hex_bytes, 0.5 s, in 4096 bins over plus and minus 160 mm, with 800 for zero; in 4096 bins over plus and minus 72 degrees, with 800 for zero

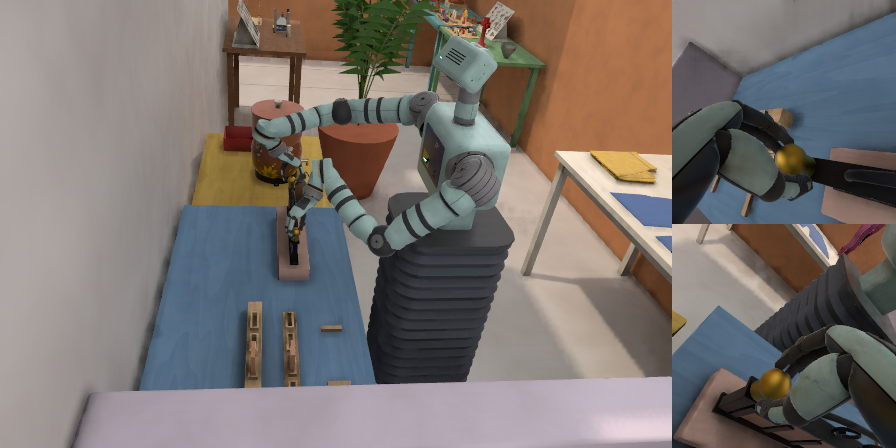R -74 937 1673, -1 100 0, 99 1 -10, 33, tips 13 16 104, 17 63 105, 3 62 105. L -39 938 1355, -1 100 0, 58 0 81, 33, tips 13 -16 105, 18 -62 106, 3 -62 105. Base. Camera 1113, 5 55 83, 100 -9 0

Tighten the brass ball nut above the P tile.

7FD8027FF7FD7FF81BB3980883E8008007CC8008007C38017FF8007FF7F47F781BBAA7FB7B780080084E800800840801800800800
